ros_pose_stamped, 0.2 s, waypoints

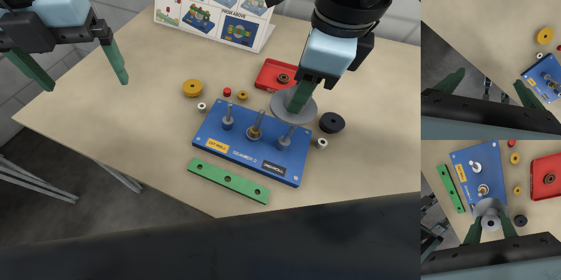R 410 -186 159, -1 -1 -100, 85 -53 0, 38. L 469 165 185, 0 0 -100, 0 -100 0, 110. Camera 203 -8 403, 50 -6 -86, -13 -99 0
right_pose: {position: {x: 0.4099, y: -0.1859, z: 0.1590}, orientation: {x: 0.874, y: 0.487, z: -0.006, w: 0.001}}
right_gripper: {position: 0.0376}
left_pose: {position: {x: 0.4688, y: 0.1645, z: 0.1849}, orientation: {x: -1.000, y: 0.000, z: 0.000, w: 0.000}}
left_gripper: {position: 0.1100}

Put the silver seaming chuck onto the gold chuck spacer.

right_pose: {position: {x: 0.4198, y: -0.1479, z: 0.1580}, orientation: {x: 0.873, y: 0.487, z: -0.004, w: 0.000}}
right_gripper: {position: 0.0257}
left_pose: {position: {x: 0.4687, y: 0.1645, z: 0.1851}, orientation: {x: -1.000, y: 0.000, z: 0.000, w: 0.000}}
